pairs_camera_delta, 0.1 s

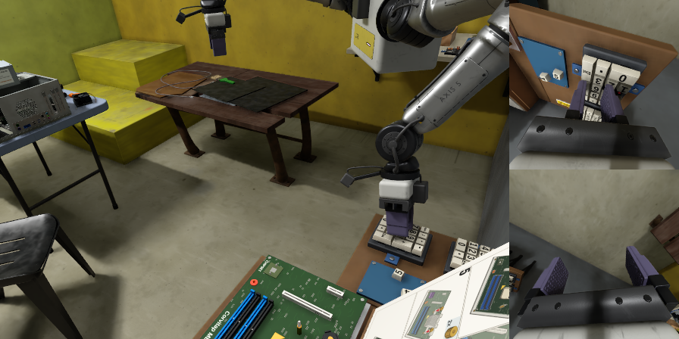R -115 -381 1067, 7 85 53, -20 -51 84, 94. L 291 113 682, 10 97 22, 59 -24 77, 26. Base. Camera 1338, -8 -84 -54

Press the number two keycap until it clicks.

R: position x=+0 y=+0 z=+0 | L: position x=+0 y=+3 z=+2 rotation rx=-0.2 ry=+0.0 rz=+0.0 | base forward=+0 left=+0 turn_left=+0.0
